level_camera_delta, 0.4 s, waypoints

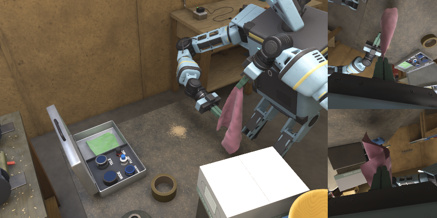R 255 780 863, 58 21 -79, 80 0 59, 2. L 284 570 812, -33 91 27, -63 0 -78, 2. Base. Camera 930, 0 65 76, 100 0 0

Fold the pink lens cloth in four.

R500500500500500500501 L500500500500500500501 B500500500
